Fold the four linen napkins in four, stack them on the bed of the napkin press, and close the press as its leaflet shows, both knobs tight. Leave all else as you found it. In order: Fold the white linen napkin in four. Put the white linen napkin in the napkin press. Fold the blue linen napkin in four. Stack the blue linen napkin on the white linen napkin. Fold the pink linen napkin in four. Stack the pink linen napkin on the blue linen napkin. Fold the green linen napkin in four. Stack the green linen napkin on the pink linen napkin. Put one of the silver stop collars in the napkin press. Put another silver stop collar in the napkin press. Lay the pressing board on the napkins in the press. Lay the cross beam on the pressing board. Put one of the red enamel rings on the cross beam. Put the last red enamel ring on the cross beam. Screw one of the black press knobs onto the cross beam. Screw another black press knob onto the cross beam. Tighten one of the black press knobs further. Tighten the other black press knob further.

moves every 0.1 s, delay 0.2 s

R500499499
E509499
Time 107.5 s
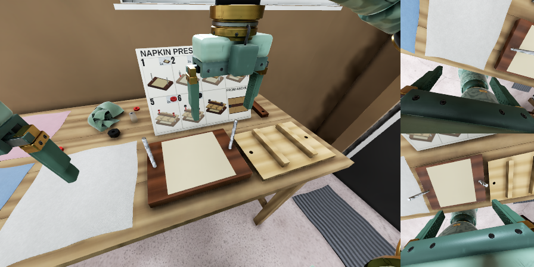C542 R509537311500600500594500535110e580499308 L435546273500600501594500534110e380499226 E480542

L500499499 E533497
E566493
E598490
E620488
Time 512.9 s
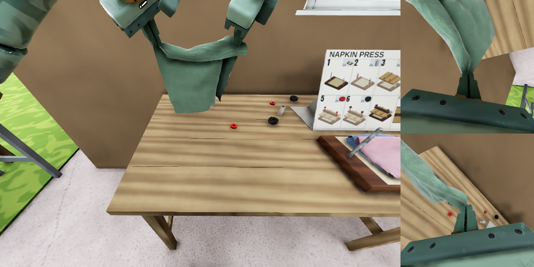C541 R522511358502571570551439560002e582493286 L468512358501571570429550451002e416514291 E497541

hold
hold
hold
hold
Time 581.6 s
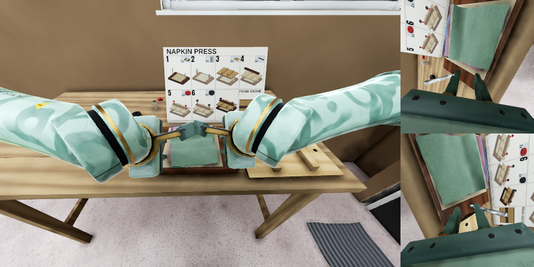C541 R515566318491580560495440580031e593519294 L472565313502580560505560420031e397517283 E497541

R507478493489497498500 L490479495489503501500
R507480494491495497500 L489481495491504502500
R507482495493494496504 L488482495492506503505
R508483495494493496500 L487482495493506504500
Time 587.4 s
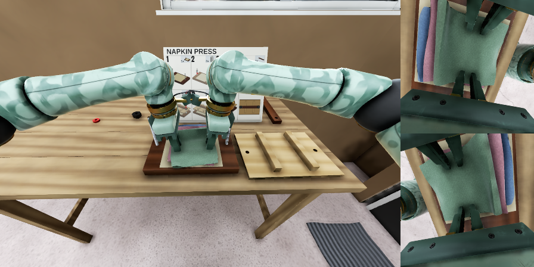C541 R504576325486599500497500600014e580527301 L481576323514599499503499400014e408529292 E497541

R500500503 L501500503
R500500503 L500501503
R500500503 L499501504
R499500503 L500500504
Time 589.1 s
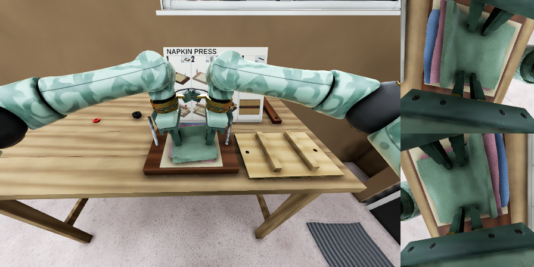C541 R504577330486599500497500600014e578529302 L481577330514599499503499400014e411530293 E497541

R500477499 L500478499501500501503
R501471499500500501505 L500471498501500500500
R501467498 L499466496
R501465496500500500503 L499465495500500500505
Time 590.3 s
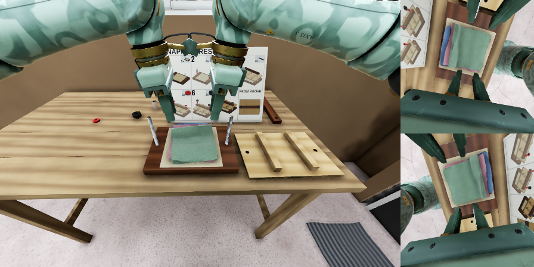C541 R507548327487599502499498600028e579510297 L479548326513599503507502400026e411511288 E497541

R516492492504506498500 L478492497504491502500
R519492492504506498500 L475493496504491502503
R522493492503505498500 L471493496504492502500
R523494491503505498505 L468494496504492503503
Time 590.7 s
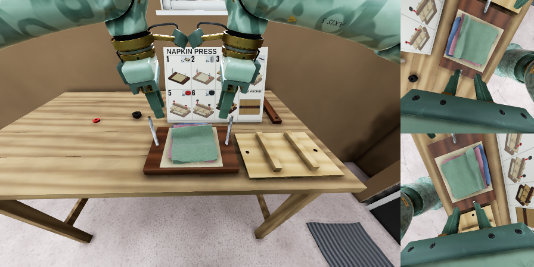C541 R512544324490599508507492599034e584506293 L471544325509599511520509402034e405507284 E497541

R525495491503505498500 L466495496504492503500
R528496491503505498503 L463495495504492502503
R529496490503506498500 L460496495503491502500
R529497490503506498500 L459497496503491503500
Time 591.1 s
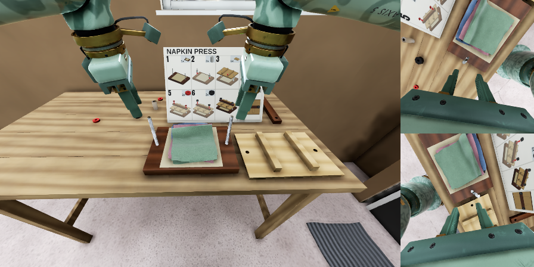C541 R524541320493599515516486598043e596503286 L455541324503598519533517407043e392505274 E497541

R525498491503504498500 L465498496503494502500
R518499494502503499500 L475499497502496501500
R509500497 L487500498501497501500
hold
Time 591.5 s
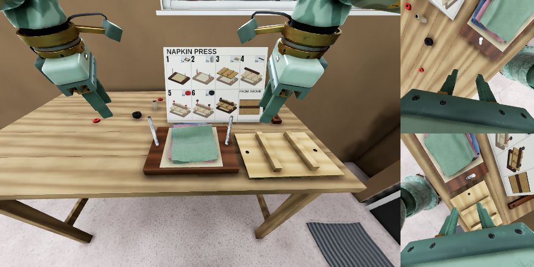C541 R536540316497598521523481595042e605503280 L438540322498597524543522412043e383507266 E497541

hold
hold
R500499499 L499501507502498499500
L499503516504495497500
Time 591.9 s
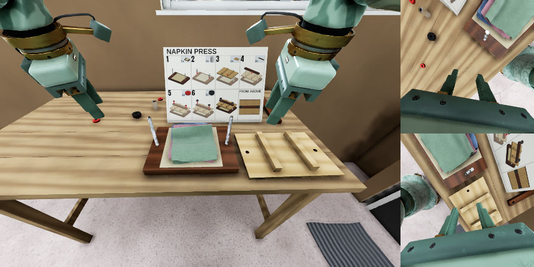C541 R538540316497598521524481595042e605503279 L436540322497597525545523414043e382507265 E497541

L498506525505492494500
L497508531507490493500
L497509533508489492500
L498509534508489492503
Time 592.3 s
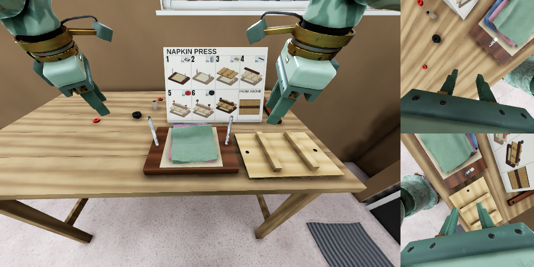C541 R538540316497598521524481595042e605503279 L436542329500596529552525418043e383510267 E497541

L498510533509489492500
L498511533509489492500
L497511532509489492500
L498512532508489492500
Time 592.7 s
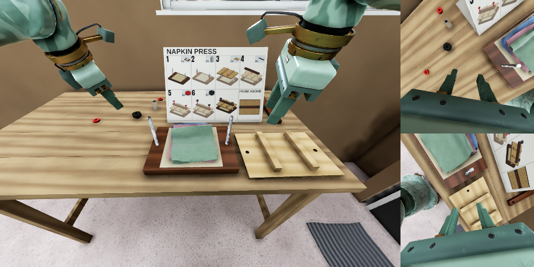C541 R538540316497598521524481595042e605503279 L434547345506591542569527433046e383518272 E497541

L499512531507490492500
L500513531507491492500
L501514531506492492500
L502514531505493491500
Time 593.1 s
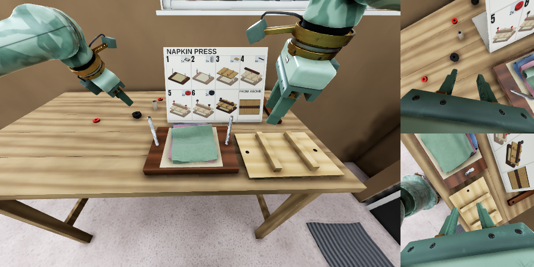C541 R538540316497598521524481595042e605503279 L433553360509585552582524448046e385524276 E497541

L503515531505493491500
L504516530505493491500
L506516529505494491500
L507517529504494491500
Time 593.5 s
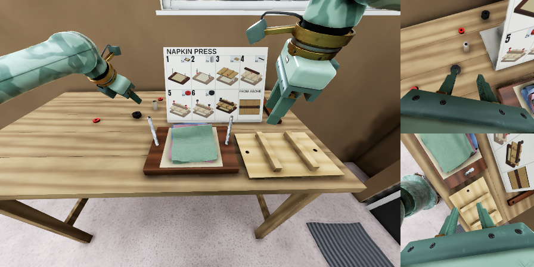C541 R538540316497598521524481595042e605503279 L434560374513580559590516459046e390531281 E497541

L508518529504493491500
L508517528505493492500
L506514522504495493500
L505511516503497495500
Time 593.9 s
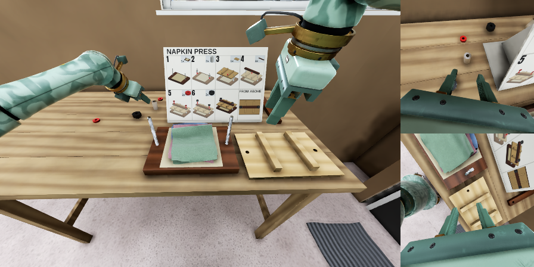C541 R538540316497598521524481595042e605503279 L437568387517574565595505469046e397537287 E497541

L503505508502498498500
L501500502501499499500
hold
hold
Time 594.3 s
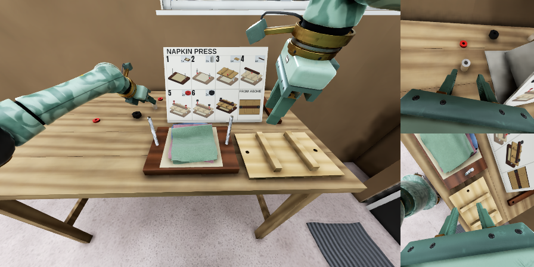C541 R538540316497598521524481595042e605503279 L438573393519571568596501473046e400540288 E497541

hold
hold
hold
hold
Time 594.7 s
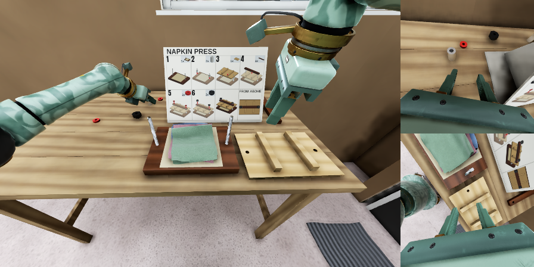C541 R538540316497598521524481595042e605503279 L438573393519571568596500473046e400540288 E497541

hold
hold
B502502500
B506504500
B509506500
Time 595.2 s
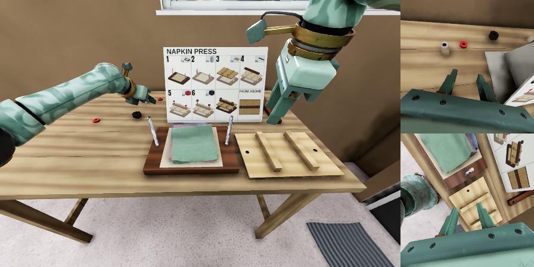C541 R538540316497598521524481595042e605503279 L438573393519571568596500473046e400540289 E497541

B512508500
B514509500
B515510501
B516510501
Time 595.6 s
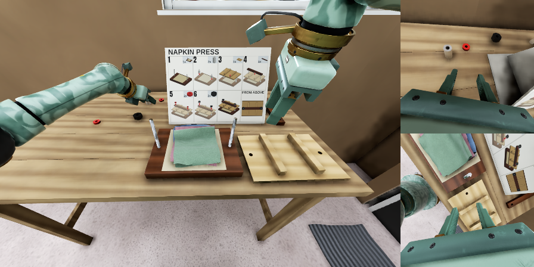C541 R538540316497598521524481595042e604503280 L438572393519571568596500473046e399540289 E497541

B515510500
B514509500
B512508500
B509506500
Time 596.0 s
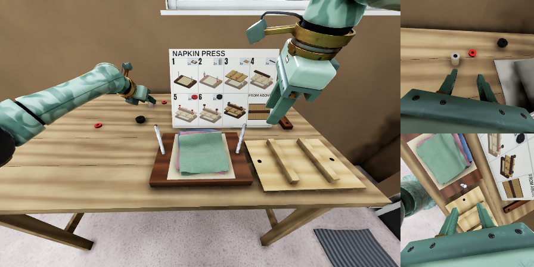C541 R538540316497598520524481595042e605503280 L438573393519571568596500473046e400540289 E497541

B505504500
hold
hold
hold
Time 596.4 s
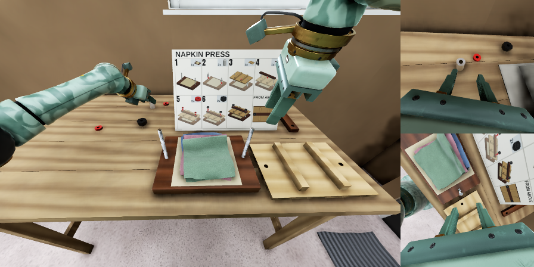C541 R538540316497598520524481595042e605503279 L439573393519571568596500473046e400540288 E497541

hold
hold
L499501502500499500500
L497503504500497500500
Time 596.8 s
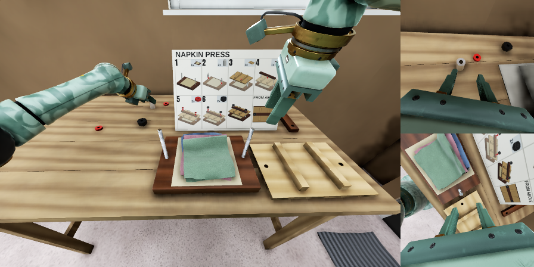C541 R538540316497598521524481595042e605503279 L439573393519571568596500473046e400540288 E497541

L496506507500495500500
L495507509500494500500
L495508510500493500500
L497509510501493500500
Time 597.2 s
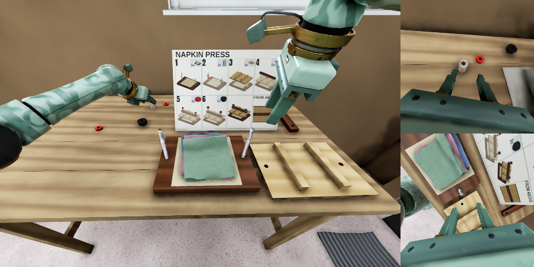C541 R538540316497598521524481595042e605503279 L437575396515571569598500479046e403541290 E497541

L498509510501495500500
L499509510
L501509510
L501509509
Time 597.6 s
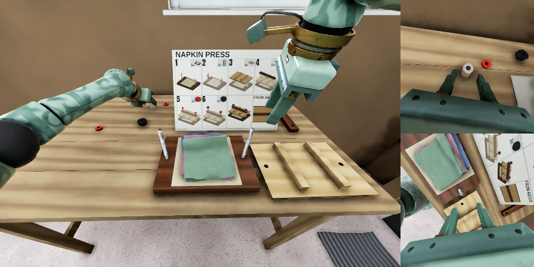C541 R538540316497598521524481595042e605503279 L436580401510571570599500486046e409543293 E497541

L502507507
L502504505
L501502503
hold
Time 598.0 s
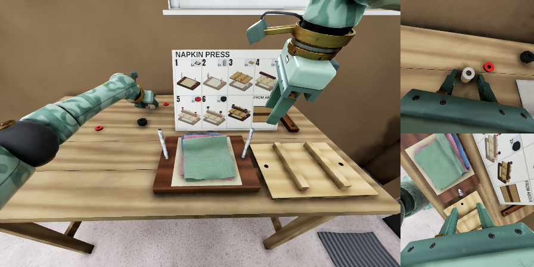C541 R538540316497598521524481595042e605503279 L436583404510571570599500486046e414544294 E497541

L500499499
hold
hold
L500499500500499500484
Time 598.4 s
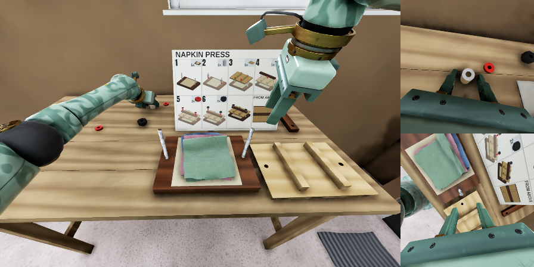C541 R538540316497598521524481595042e605503279 L437584405510571570599500486046e416544295 E497541

hold
L500499499500500500500
hold
hold
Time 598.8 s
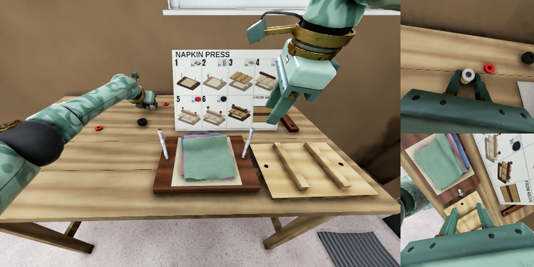C541 R538540316497598521524481595042e605503279 L437584405509571570599500487030e416544295 E497541

L500499499500500500470
hold
hold
hold
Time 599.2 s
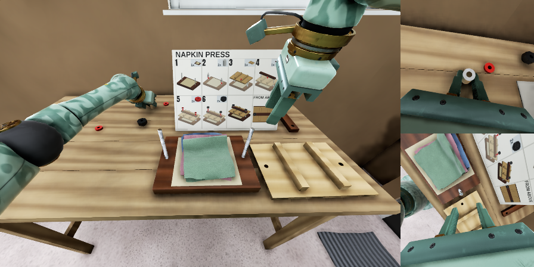C541 R538540316497598521524481595042e605503279 L437584404509571570599500487022e416544295 E497541

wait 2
L500491499
L500483497
L500476494500501500500
L499472491
L500472487500503500500
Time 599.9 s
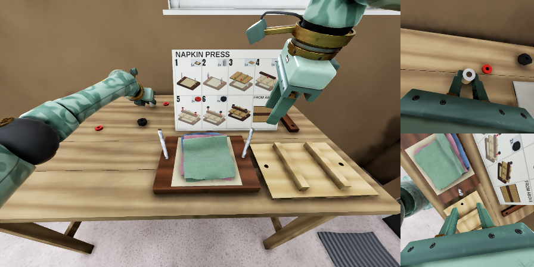C541 R538540316497598521524481595042e605503279 L436577403510571570599500486022e413542294 E497541

L502475484500505500500
L503476480500506500500e477488490
L503477477500507500500
L503478473500507500500
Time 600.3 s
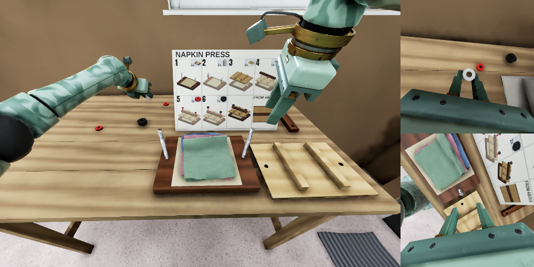C541 R538540316497598520524481595042e605503279 L437566397514571569598500480022e405537291 E497541

L504479471500506500500
L505481470499506500500
L505482469499506500500
L505484469500506499500
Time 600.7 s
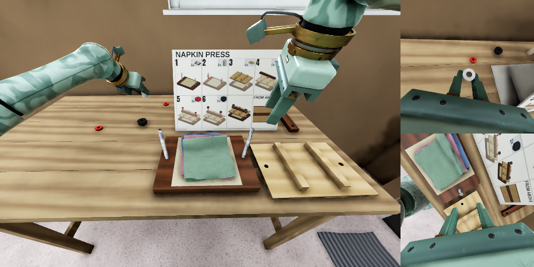C541 R538540316497598520524481595042e605503279 L438558386519570568596501472022e396534286 E497541

L505486470500507499500
L506487471499508500500
L507488471499509500500
L509489471500509500500
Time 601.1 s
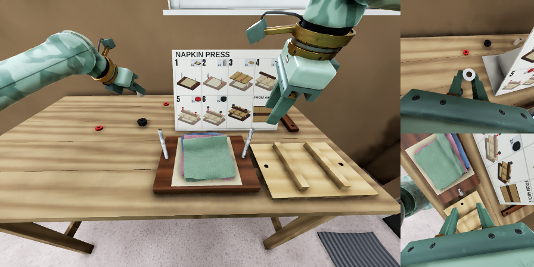C541 R538540316497598520524481595042e605503279 L441552373526570566593500463022e387532279 E497541

L510489471500510500500e489494488
L512489472500510500500
L514490471500510500500
L515491471499510500500
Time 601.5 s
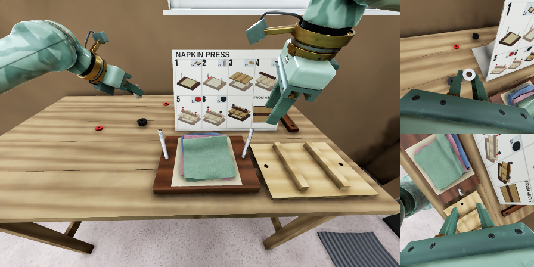C541 R538541316497598521524481595042e605503279 L445547359536571561586501449022e381530273 E497541

L516491472499510499500
L518492471500510499500
L518493472500510500500
L518494472500511500500
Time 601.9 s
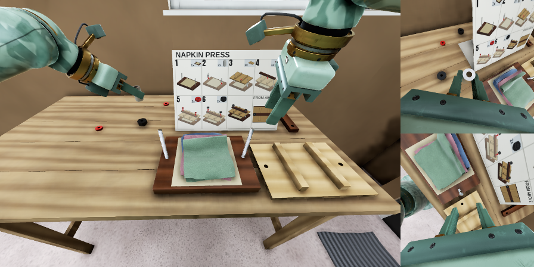C541 R538541316497598521524481595042e605503279 L452543347545571555578500437022e378529269 E497541

L518495472500511500500
L517498472500510500500
L517499473499510500500
L518501474499510499500
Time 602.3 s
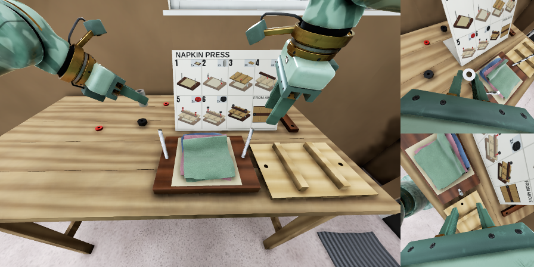C541 R538541316497598521524481595042e605503279 L460542335552571548567501426022e377529268 E497541

L519503474500510499500
L519505474500510500500
L518505476500510500500
L516505481500508500500
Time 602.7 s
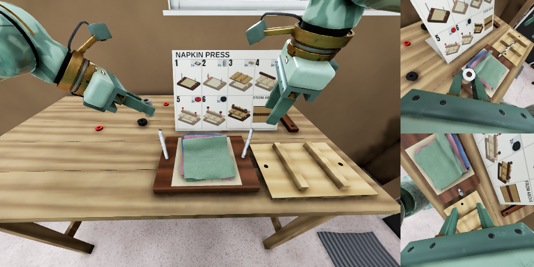C541 R538541316497598521524481595042e605503279 L468543323559571539555500416022e377530268 E497541

L511504486500505500500
L506502492500503500500
hold
hold
